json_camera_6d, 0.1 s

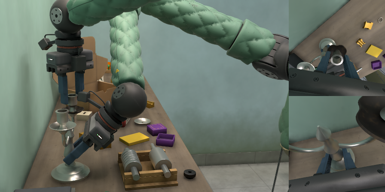R -188 152 868, -72 68 12, -11 -28 95, 30. L -188 4 889, -2 96 27, 67 -19 71, 36. Base. Camera 436, 2 -96 -27
{"right": {"position": [-0.188, 0.152, 0.868], "rotation": [-0.681, -0.679, -0.275, -0.108, -0.279, 0.954], "gripper": 0.030}, "left": {"position": [-0.188, 0.004, 0.889], "rotation": [-0.738, -0.197, 0.645, 0.674, -0.191, 0.713], "gripper": 0.036}, "base": [0.000, 0.000, 0.000]}

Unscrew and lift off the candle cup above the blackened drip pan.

{"right": {"position": [-0.188, 0.151, 0.868], "rotation": [-0.680, -0.681, -0.271, -0.106, -0.274, 0.956], "gripper": 0.024}, "left": {"position": [-0.187, 0.005, 0.891], "rotation": [-0.560, -0.235, 0.794, 0.828, -0.141, 0.543], "gripper": 0.036}, "base": [0.000, 0.000, 0.000]}
